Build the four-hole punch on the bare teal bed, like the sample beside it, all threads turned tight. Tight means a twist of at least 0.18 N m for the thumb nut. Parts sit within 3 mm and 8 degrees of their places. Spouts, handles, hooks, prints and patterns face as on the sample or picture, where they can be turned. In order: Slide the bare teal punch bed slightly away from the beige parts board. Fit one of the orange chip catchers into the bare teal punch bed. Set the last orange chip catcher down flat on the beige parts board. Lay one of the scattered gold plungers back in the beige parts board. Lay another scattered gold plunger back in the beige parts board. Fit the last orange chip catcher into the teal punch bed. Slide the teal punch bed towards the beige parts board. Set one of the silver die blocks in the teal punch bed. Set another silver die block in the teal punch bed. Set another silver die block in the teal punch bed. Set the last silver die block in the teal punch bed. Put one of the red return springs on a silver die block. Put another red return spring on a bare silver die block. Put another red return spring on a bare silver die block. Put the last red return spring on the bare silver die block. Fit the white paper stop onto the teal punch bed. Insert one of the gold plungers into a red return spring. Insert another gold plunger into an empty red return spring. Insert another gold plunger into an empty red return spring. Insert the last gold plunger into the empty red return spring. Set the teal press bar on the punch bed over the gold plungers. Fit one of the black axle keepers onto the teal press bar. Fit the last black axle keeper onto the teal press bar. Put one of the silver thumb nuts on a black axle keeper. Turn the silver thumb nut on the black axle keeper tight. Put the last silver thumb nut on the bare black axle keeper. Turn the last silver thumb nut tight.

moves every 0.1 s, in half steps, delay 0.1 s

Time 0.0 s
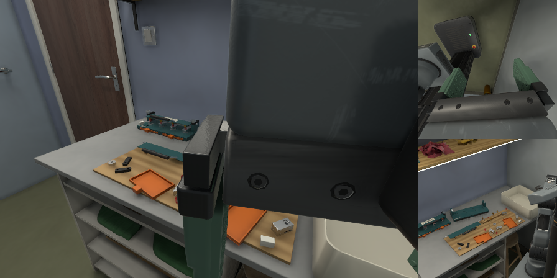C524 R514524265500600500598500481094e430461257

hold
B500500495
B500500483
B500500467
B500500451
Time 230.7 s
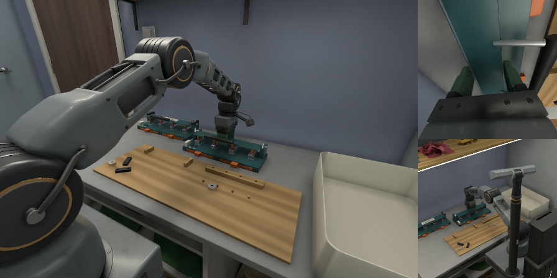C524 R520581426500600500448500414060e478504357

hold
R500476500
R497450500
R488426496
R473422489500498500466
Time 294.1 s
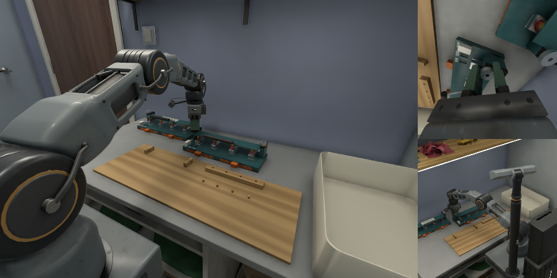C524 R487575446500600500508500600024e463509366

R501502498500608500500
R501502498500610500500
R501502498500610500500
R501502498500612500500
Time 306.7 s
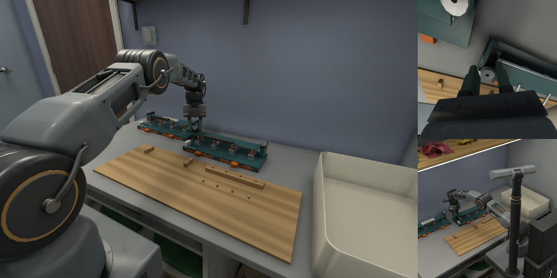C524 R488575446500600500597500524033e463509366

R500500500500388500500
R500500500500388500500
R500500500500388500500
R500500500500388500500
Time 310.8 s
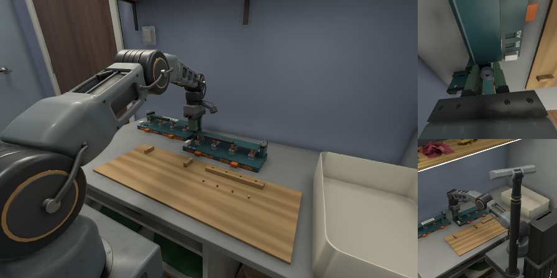C524 R488575446500600500442500419024e463509366

R500498500500612500510
R500498500500610500509
R500498500500604500500
R501500498500566500500
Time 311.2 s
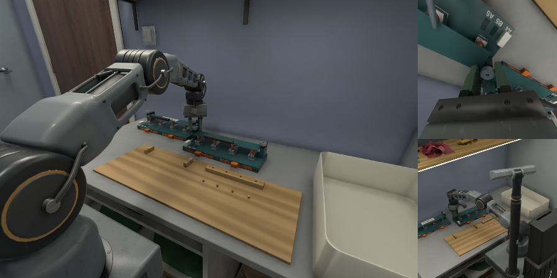C524 R488575446500600500401500488033e463509366

R501500498500524500500
hold
hold
hold
hold
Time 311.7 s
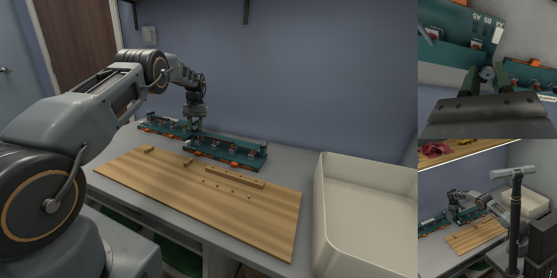C524 R488575446500600500400500508033e463509366

R500500500500454500500
R500500500500408500500
R500500500500390500500
R500500500500388500500
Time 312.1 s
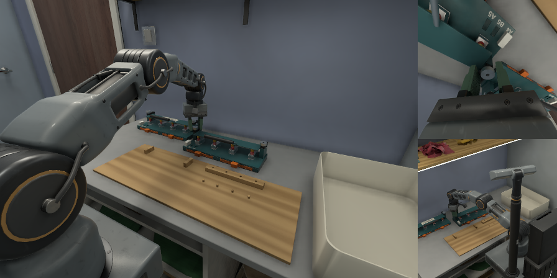C524 R488575446500600500406500465033e463509366

R500500500500390500500
R500500500500388500500
R500500500500386500500
R500500500500388500500
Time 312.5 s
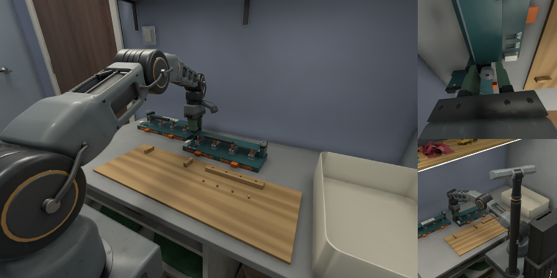C524 R488575446500600500463500407033e463509366

R500502500500388500500
R500502500500388500500
R500502500500390500500
R500500500500390500500
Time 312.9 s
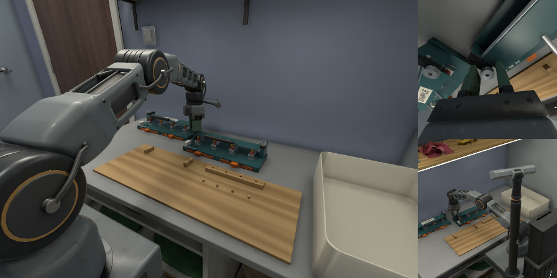C524 R488575446500600500545500411033e463509366

R500500500500390500500
R500500500500388500500
R500500500500388500500
R500500500500388500500
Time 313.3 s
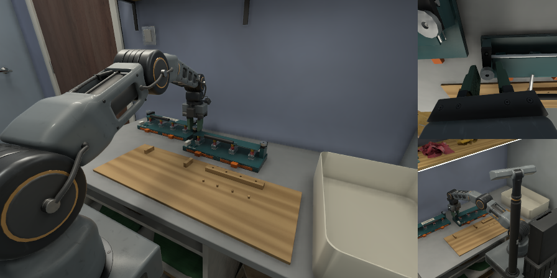C524 R488575446500600500599500483033e463509366

R500500500500390500500
R500500500500388500500
R500500500500388500500
R500500500500390500500
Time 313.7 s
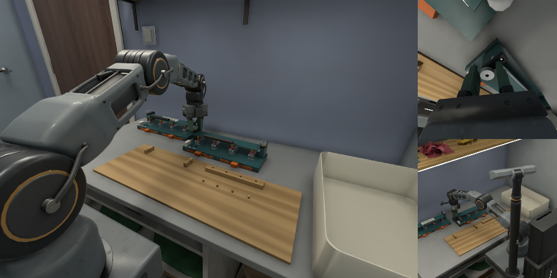C524 R488575446500600500585500553033e463509366

R500500500501388498500
R501498498501388498500
R498498499500390500500
R500500500500390500500
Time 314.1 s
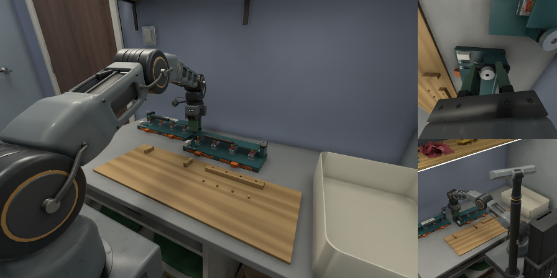C524 R488575446500600500518500598033e463509366

R500500500500386500500
R500500500500388500486
R500500500500390500500
R500500500500396500500
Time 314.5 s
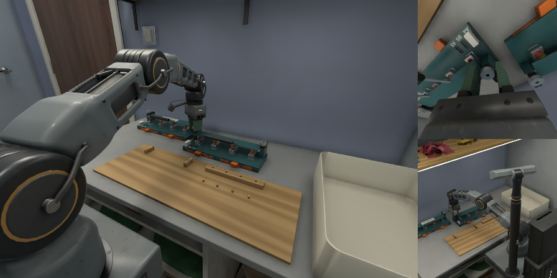C524 R487575446500600500439500580033e463509366

R500500500500432500500
hold
hold
hold
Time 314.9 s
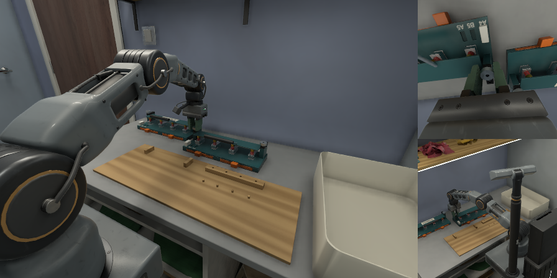C524 R487575446500600500413500549025e463509366

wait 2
R500500500500546500500
R500500500500592500500
R500500500500610500500
R500500500500610500500
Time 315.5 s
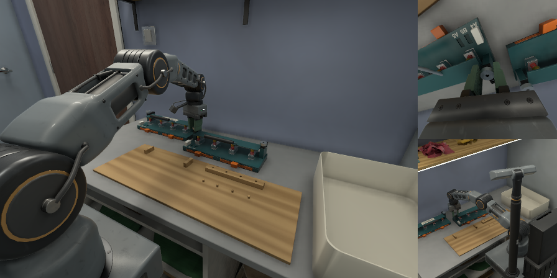C524 R487575446500600500435500576025e463509366

R501500498500610500500
R501500498500610500500
R501500498500612500500
R501500498500612500500
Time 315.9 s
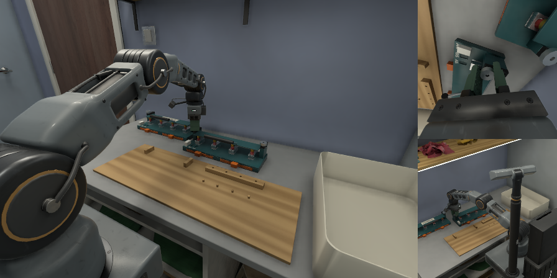C524 R487575446500600500522500598025e463509366

R501500498500610500500
R501500498500612500500
R501500498500612500500
R501500498500612500500
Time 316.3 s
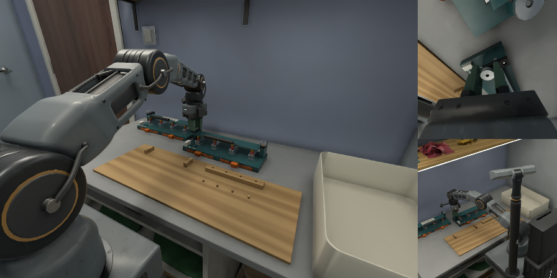C524 R487575446500600500581500559025e463509366

R501500498500612500500
R501498498500612500500
R501498498500612500500
R501498498500610500500
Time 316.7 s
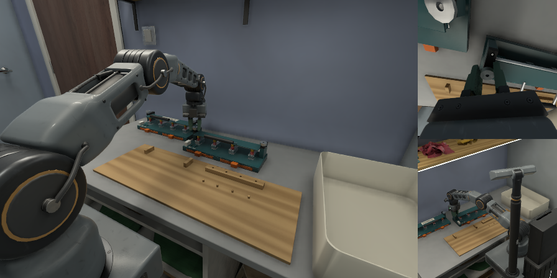C524 R488575446500600500598500479025e463509366

R500498497500612500500
R498498499500612500500
R498498499500612500500
R500498500500610500500
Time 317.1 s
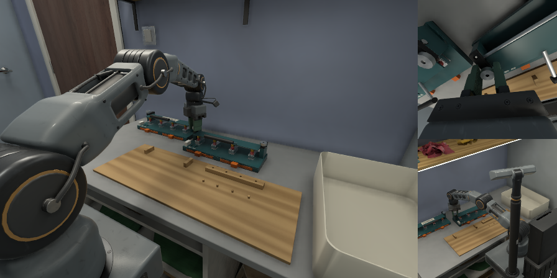C524 R488575446500600500550499413025e463509366

R501498498500612500500
R501498498500612500500
R500498500500612500500
R500498500500610500500
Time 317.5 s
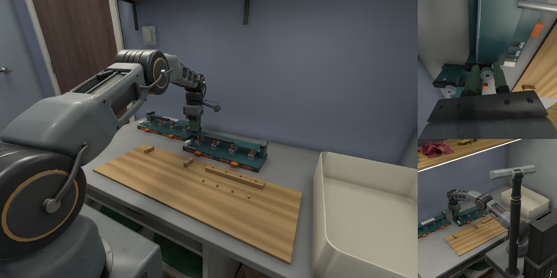C524 R488575446500600500469500405025e463509366

R500498500500610500500
R500498500500610500510
R500498500500612500508
R500498500500606500500
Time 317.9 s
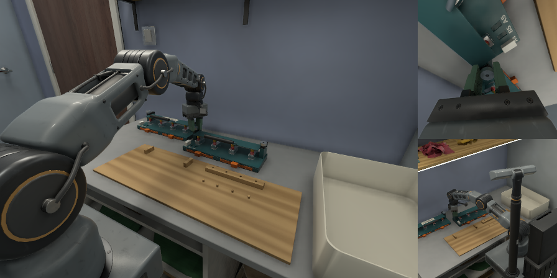C524 R488575446500600499409500458025e463509366

R500500500500566500500
R500500500500522500500
hold
hold
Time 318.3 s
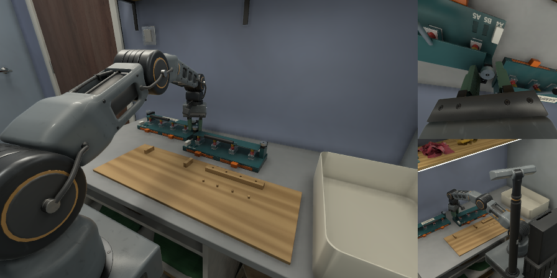C524 R488575446500600500400500508033e463509366

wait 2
R500500500500454500500
R500500500500408500500
R500500500500392500500
R501500498500390500500
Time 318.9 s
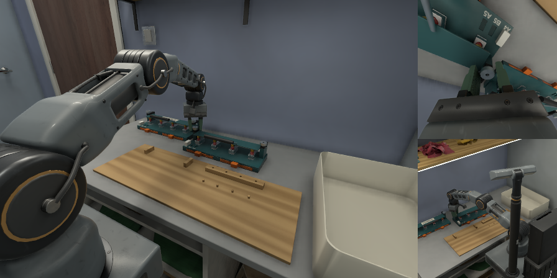C524 R488575446500600500403500474033e463509366

R501500498500388500500
R500500500500388500500
R500500500500388500500
R500500500500388500500
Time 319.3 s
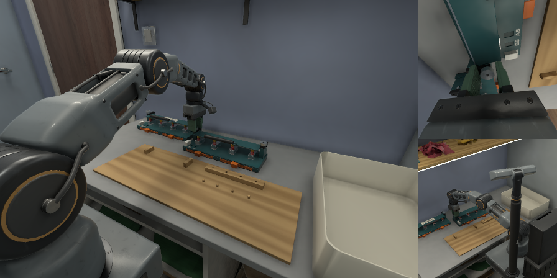C524 R488575446500600500454500411033e463509366

R500500500500390500500
R500500500500388500500
R500500500500390500500
R500500500500390500500
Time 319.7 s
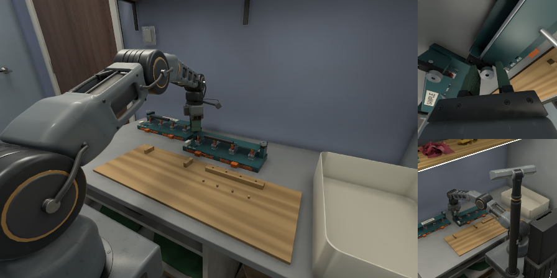C524 R488575446500600500535500406033e463509366

R500500500500388500500
R500500500500388500500
R500500500500388500500
R500500500500390500500
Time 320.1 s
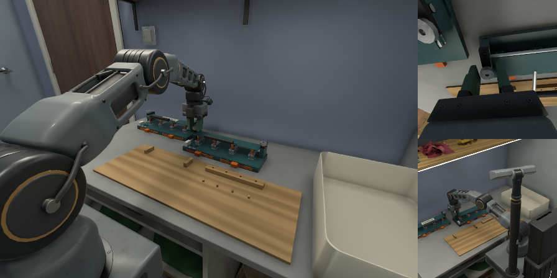C524 R488575446500600500593500463033e463509366

R500500500500390500500
R500500500500388500486
R500500500500388500500
R500500500500396500500
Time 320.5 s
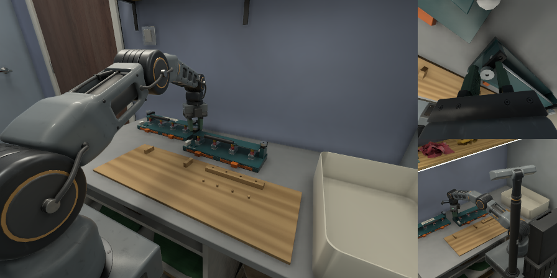C524 R488575446500600500590500544033e463509366

R500500500500436500500
hold
hold
hold
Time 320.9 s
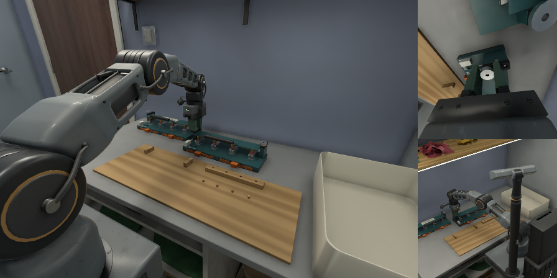C524 R488575446500600500558500582024e463509366

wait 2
R500500500500546500500
R500500500500592500500
R500500500500610500500
R500500500500496500500
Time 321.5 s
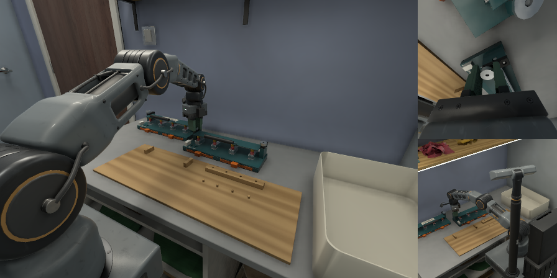C524 R488575446500600500581500558024e463509366

hold
hold
hold
hold
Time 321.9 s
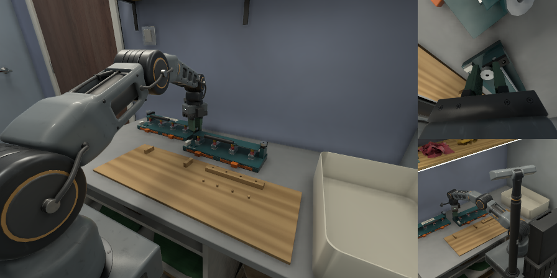C524 R487575446500600500580500559023e463509366

R500500500500518500490
R500500500500532500500
R500500500500524500500
hold
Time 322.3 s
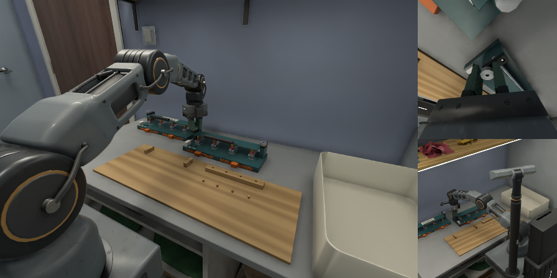C524 R487575446500600500588500548023e463509366

hold
hold
hold
R500500500500516500500
R500500500500528500500
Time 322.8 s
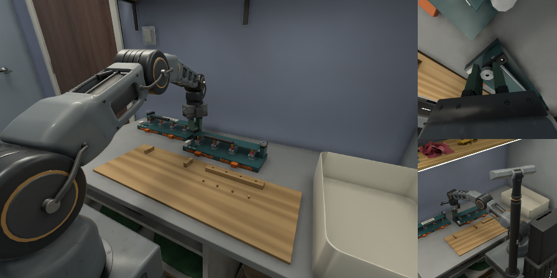C524 R487575446500600500589500546023e463509366

R500500500500524500500
hold
hold
R500500500500502500510
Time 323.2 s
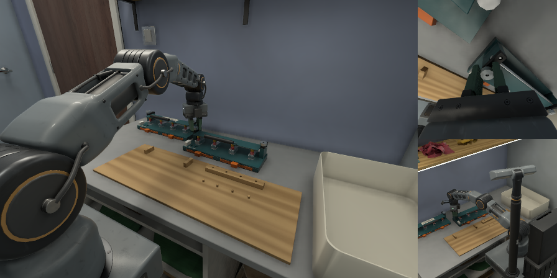C524 R487575446500600500594500534023e463509366

R500500500500502500507
hold
hold
hold
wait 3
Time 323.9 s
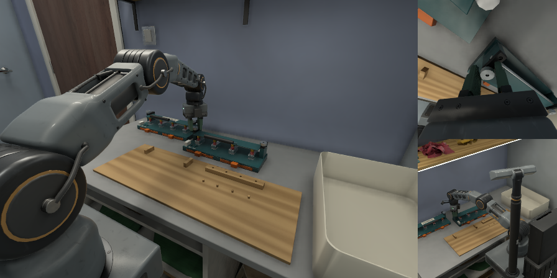C524 R487575446500600500594500534030e463509366

R500476500
R500452497
R497430485
R492424471
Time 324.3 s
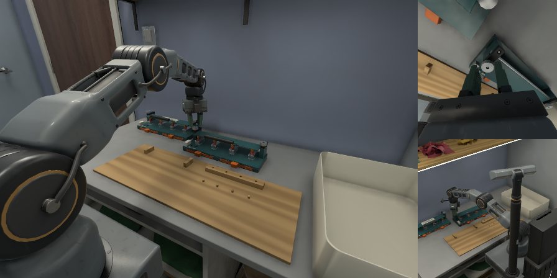C524 R487569445500600500594500534030e463507365

R484432449
R479448433
R481464437
R486474453
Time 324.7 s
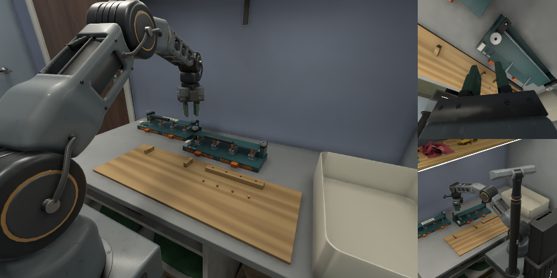C524 R484555434500600500594500534030e460490356

R493488474
R496496492
R500500500
hold
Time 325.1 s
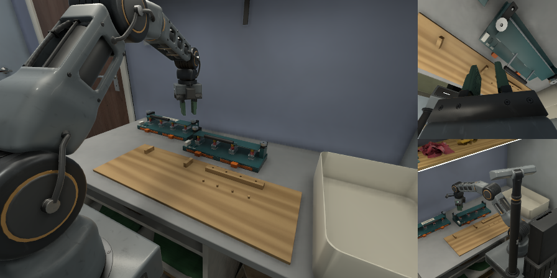C524 R482553429500600500594500534030e458483350

hold
hold
hold
hold
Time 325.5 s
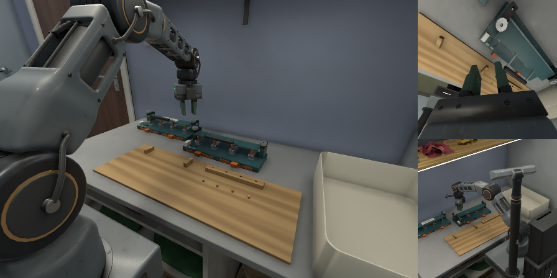C524 R482553429500600500594500534030e458483350

hold
hold
hold
hold
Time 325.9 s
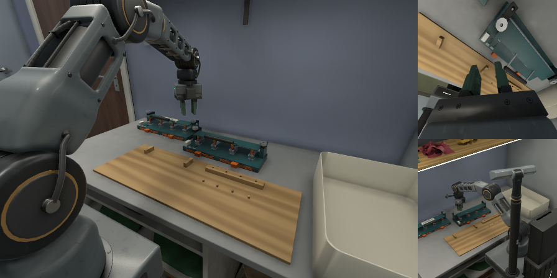C524 R482553429500600500594500534030e458483350

done
